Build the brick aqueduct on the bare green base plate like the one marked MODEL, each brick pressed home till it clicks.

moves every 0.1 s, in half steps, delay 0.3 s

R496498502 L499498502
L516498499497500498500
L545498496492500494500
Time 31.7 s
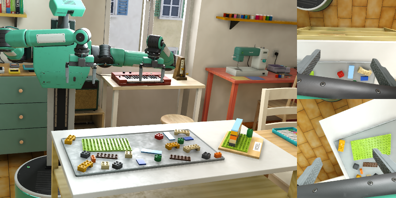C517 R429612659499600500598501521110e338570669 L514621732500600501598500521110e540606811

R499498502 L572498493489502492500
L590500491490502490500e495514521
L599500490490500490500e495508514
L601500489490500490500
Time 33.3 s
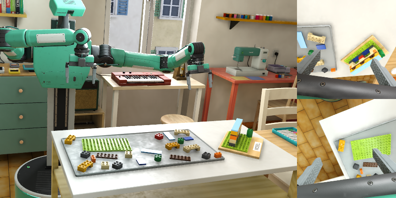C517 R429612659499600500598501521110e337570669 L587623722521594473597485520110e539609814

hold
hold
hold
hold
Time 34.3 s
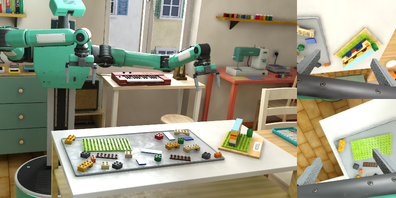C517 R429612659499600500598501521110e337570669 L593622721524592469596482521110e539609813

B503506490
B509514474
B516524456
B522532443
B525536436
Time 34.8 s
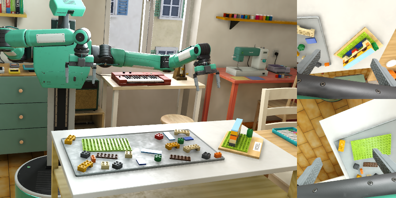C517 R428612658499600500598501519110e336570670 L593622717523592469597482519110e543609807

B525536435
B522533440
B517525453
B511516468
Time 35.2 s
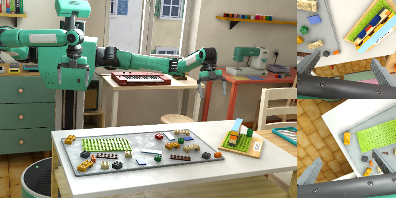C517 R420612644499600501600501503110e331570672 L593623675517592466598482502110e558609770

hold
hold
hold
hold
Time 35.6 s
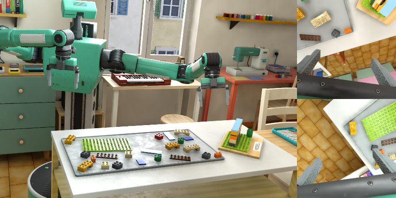C517 R412612636499600501600501490110e327570674 L587622645513592464598482490110e564609749

hold
hold
hold
hold
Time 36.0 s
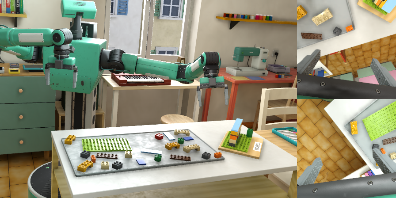C517 R412612637499600500600501491110e327570674 L586622646513592464598482490110e563609750

R469508495 L496526492508510499500
R440522484 L492560480517520500460
R414534475 L489586467523524499460
R406536474 L489594465523524499460
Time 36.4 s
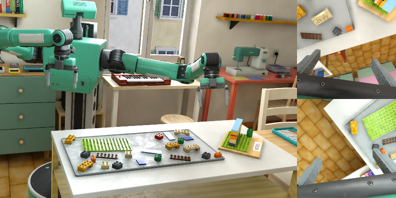C517 R411612637499600500600501491110e326570674 L587622646513592464598482490110e564608749

R402536476 L490598466522522501460
R400536475 L490602466520522502500
R401536473498500499500 L487602463519524504500
R403538474 L487600463521524505500e465438388
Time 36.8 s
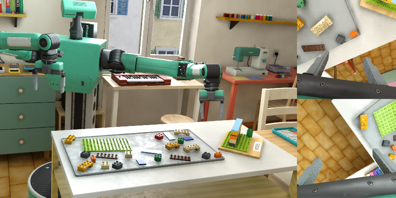C517 R394619631500600501600500490110e310576676 L585642639508597478594485470058e563598741

R415532478 L491584469521524505500e455448381
R436524483 L495560476519520504500e452470392
R463510493 L497534488512512504500e466490431
Le485498467
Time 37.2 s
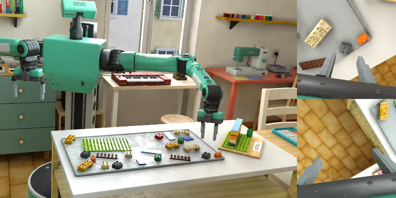C517 R374628626500600500600500491110e296582680 L583663631502600493588495453046e556586721

R499496504
hold
R497500500
hold
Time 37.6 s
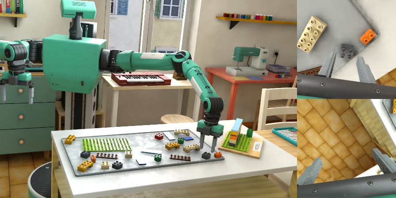C517 R367630624500600500600500491110e293583681 L583670629500600500585500447046e552585712

R496500502 L496496502
R496498502 L496496502
hold
hold
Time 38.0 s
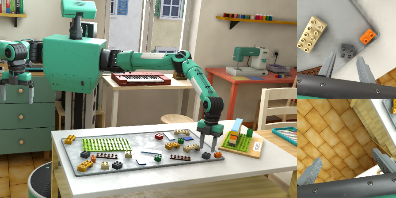C517 R367630624500600500600500491110e293583681 L583670629500600500585500447046e552585712

hold
L499518504e493504485
L501540506e488504476
L501542506500498500500e487506473
L499528502e488504476
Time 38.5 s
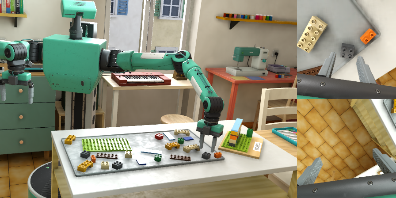C517 R367630624500600500600500491110e293583681 L582670628500600500585500447046e552585712

hold
L498500503
hold
L500498503500500500460
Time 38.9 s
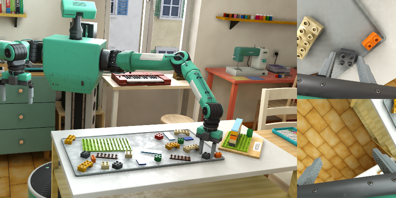C517 R367630624500600500600500491110e293583681 L583678629500600500585500447046e550585708

L499496502500500500460
L498496503498500499464
hold
L498496503500500500500
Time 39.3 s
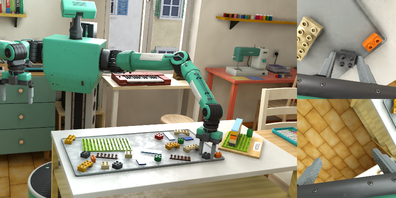C517 R367630624500600500600500491110e293583681 L583678629500600500585500447031e550586708

hold
hold
hold
hold
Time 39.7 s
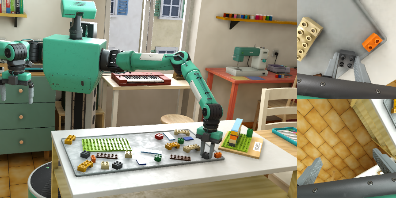C517 R367630624500600500600500491110e293583681 L583678629500600500585500447031e550585709

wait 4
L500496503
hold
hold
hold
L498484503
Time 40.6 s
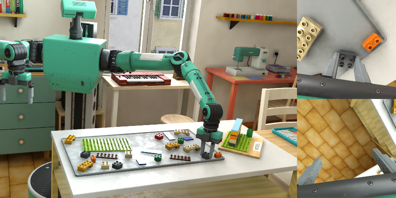C517 R367630624500600500600500491110e293583681 L583678629500600500585500447031e550586709

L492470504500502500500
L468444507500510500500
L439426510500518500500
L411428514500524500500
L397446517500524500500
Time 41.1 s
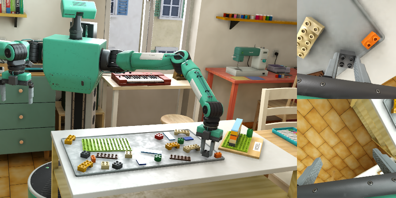C517 R367630624500600500600500491110e293583681 L581673629500600500583500445031e551583711

L388464515500524500500
L385472516502524501500
L382478516502524501500
L382482516500524500500
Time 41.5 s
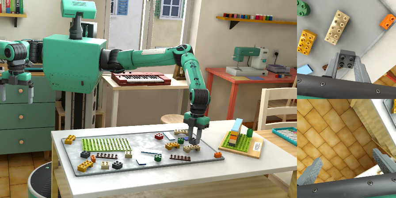C517 R367630624500600500600500491110e293583681 L561661632500600499573499431031e554576721

L382488516500524500500
L379492517502526501500
L382496516502524501500
L381500515500524500500
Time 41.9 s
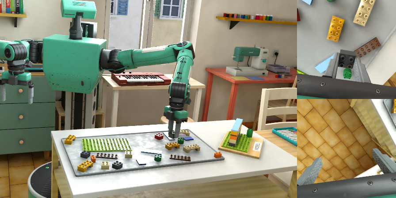C517 R367630624500600500600500491110e293583681 L536658635501600499560499420031e553572722

L381506515499524502500
L382512516500524503500
L383522515500524503500
L389532514500526500500
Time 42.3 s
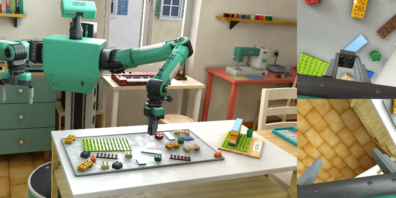C517 R367630624500600500600500491110e293583681 L512658638501600500544499410031e549567716

L410548512500526500500
L437556509499522502500
L468548507499514502500
L488530503
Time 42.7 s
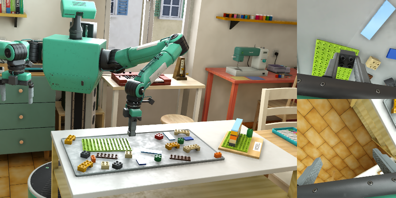C517 R367630624500600500600500491110e293583681 L490665641501600500527500404031e540563704

L499512502
hold
hold
hold
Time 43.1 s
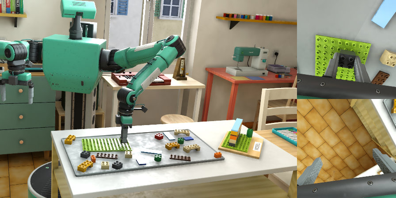C517 R367630624500600500600500491110e293583681 L486673642500600500521500402031e537565699

hold
hold
L499498502
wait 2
L501506498500498500500
L502512494502498501500
L501512496
L500506500
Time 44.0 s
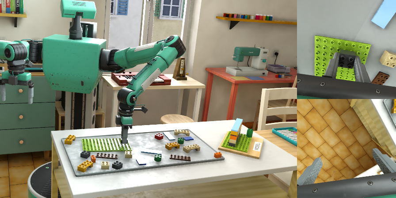C517 R367630624500600500600500491110e293583681 L487673641500600500522500402031e537565699

L500504503
hold
L499500502
hold
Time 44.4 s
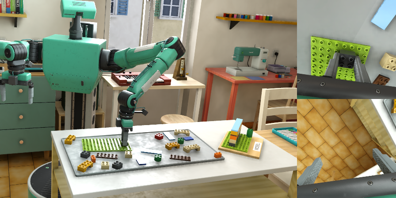C517 R367630624500600500600500491110e293583681 L487676640499600501522501403031e537566698

hold
hold
L500508503
L500516503
L500518503
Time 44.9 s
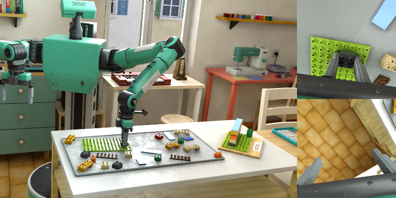C517 R367630624500600500600500491110e293583681 L487676640499600501522501403031e537566698

L500518503
hold
hold
L499510504
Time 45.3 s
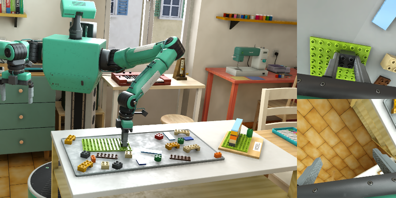C517 R367630624500600500600500491110e293583681 L487677640500600500522500403031e537567697

L499502504501500498515
L499500504
hold
hold
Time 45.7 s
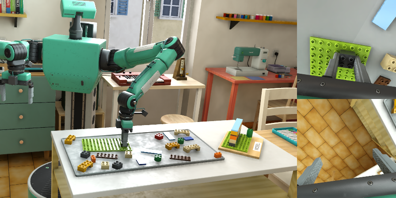C517 R367630624500600500600500491110e294583681 L487677640500600501522501403031e536567697

L499494504
L499476502
L505456504
R498498503 L533446519499496502500
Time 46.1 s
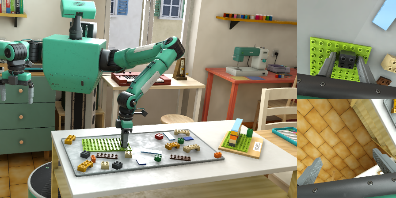C517 R367630624500600500600500491110e293583681 L487677641500600501522501403046e536566697

L569450538500494500500
L595464549500494500500
L604478551500494500500
L606490552501492498500e563554604
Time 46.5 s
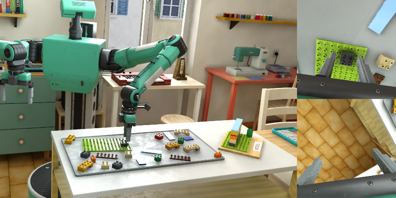C517 R367630624500600500600500491110e293583681 L494668644500600501525501403046e544565708

L601496551500492497500e552564599
L574498538e536562573
L546498526501498498500
L532498518501498498500e515548533
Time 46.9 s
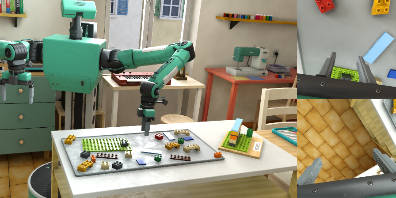C517 R367630624500600500600500491110e293583681 L515665654499600500529500404046e558577731

L527498517501498498500e513556529
L529498518501498498500e508542523
L527498517
L526498519500498497500
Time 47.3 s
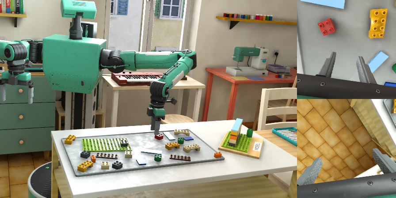C517 R367630624500600500600500491110e293583681 L523665657499600500530500405046e562590740

L538498525500496497500
L569500538500496500500
L596502547500494500500
L605504553500492500500
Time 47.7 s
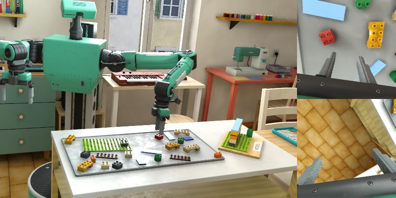C517 R367630624500600500600500491110e293583681 L530665661500600501532500405046e562583744

L605506553500492500500
L603508552498494499500
L594510548500494497500e492476521
L575514539501494498500e496488509
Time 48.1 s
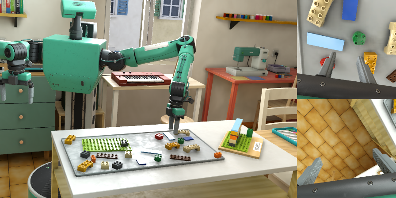C517 R367630624500600500600500491110e293583681 L551667671500600500537501407046e558567753

L552512527500494500500
L524506515
hold
hold
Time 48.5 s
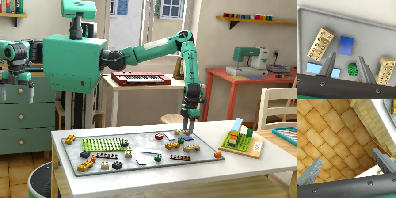C517 R367630624500600500600500491110e293583681 L567670679500600500541500409046e557564757

hold
L499498502
L499502502
L496522502
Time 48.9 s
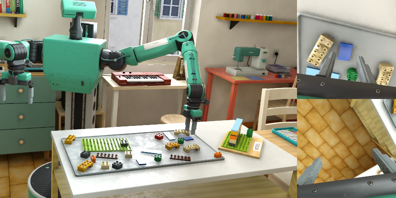C517 R367630624500600500600500491110e293583681 L568670679500600500541500409046e557564757

L492544504
L492546504
L496532502
L499514502501498498500
hold
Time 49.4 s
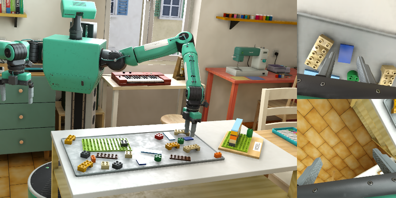C517 R367630624500600500600500491110e293583681 L567676679500600500541500409046e558568755

hold
L499496502500500500460
L499498502500500500460
L499498502500500500460
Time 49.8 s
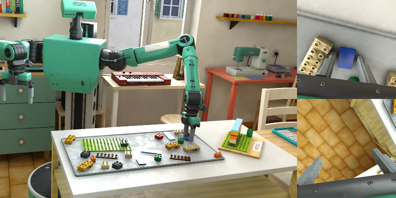C517 R367630624500600500600500491110e293583681 L567679679500600501542500409046e559569754

L499498502498500499490
L498498503498500499490
L498498503500500500490
hold
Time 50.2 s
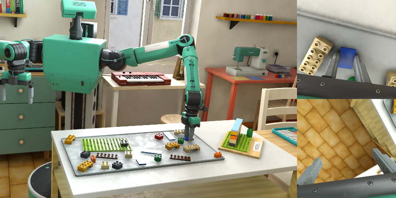C517 R367630624500600500600500491110e293583681 L567679679500600501542501409031e559569754

L499498502
hold
hold
hold
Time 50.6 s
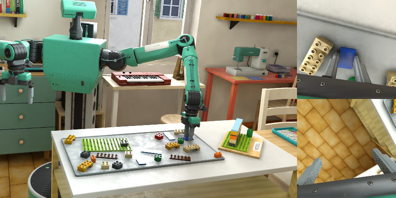C517 R367630624500600500600500491110e293583681 L567679679500600501542500409031e559569754

L499486502
L496470499
L479442492500504500500
L456422483500506500500
L431424472500506500500e491476499
L414442465499504502500
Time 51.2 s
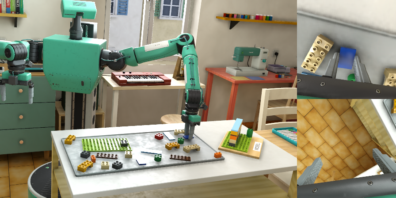C517 R367630624500600500600500491110e293583681 L566674678500600501541500409031e558566755

L406460459499506502500
L403470457499506502500
L400476457500506500500
L400480457500506500500e514548451
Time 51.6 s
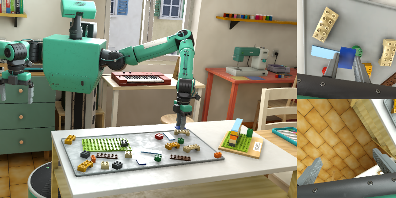C517 R367630624500600500600500491110e293583681 L550661671500600500537500407031e557563754

L405486461
L413492464499504502500
L423494467499504502500
L431496470499504502500e484484437
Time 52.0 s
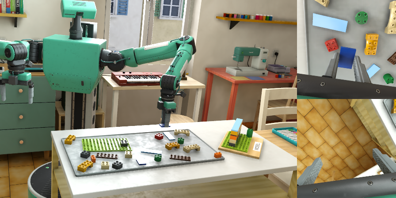C517 R367630624500600500600500491110e293583681 L529657662501600501534500406031e559572745

L432496471499504502500e469444431
L422496468499504502500
L411500463499506502500
L403506457499506502500
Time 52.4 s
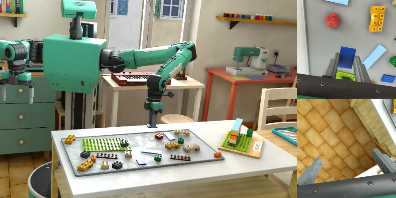C517 R367630624500600500600500491110e293583681 L515657655501600501531500405031e556571733

L398512453499506502500
L397520455499506502500
L400530457499506502500
L414540462497506500500
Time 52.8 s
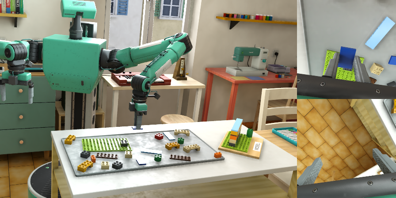C517 R367630624500600500600500491110e293583681 L496659647501600501528501404031e544560713

L434550472497506500500
L458552482499506502500
L483546493
L497530498
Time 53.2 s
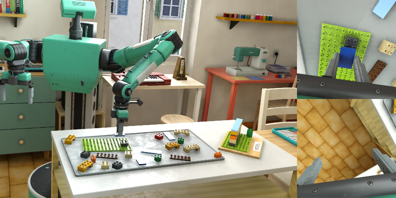C517 R367630624500600500600500491110e293583681 L478668639501600501524500403031e530559695

L500512500
L499500502498500499500
hold
hold
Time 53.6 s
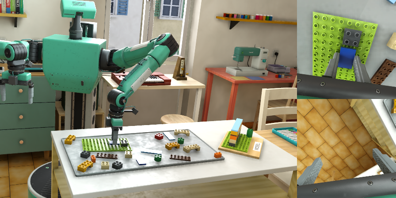C517 R367630624500600500600500491110e293583681 L476675638500600501522501403031e527562690

L506502502
L510506503
L510508503
L503506502
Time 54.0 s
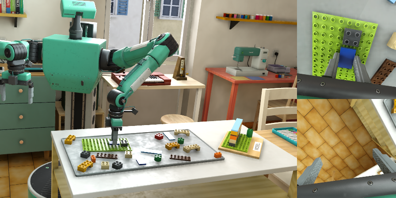C517 R367630624500600500600500491110e293583681 L476675638500600500522500403031e527562690

L499504502
hold
L499502502
hold
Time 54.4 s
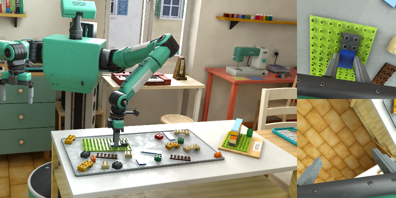C517 R367630624500600500600500491110e293583681 L477677638500600500522500403031e528563690

hold
L498502503500500500510
L498502503500500500507
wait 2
L499494502
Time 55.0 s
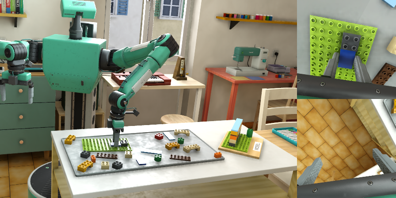C517 R367630624500600500600500491110e293583681 L477677638500600501523500403041e528563690

L500486503
L500482503
L499486502
hold
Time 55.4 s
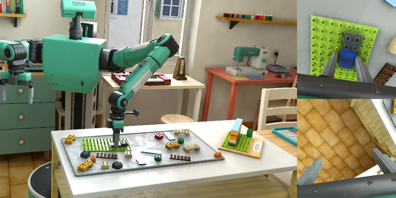C517 R367630624500600500600500491110e293583681 L477676638500600501522500403038e528562690

hold
L499498502500500500472
hold
hold
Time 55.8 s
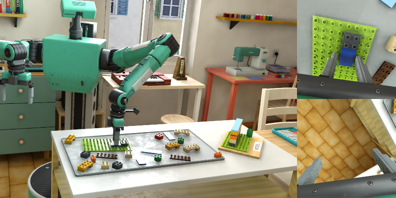C517 R367630624500600500600500491110e293583681 L477675638500600500522500403038e528562691

hold
hold
L499504504
L499512504
L499518502
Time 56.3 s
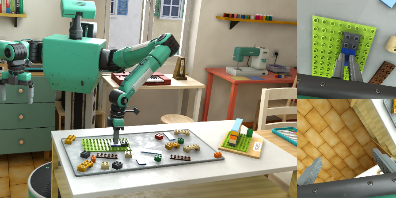C517 R367630624500600500600500491110e293583681 L477675638500600500522500403010e528562691

L499522502
L500528500
L499528502
hold
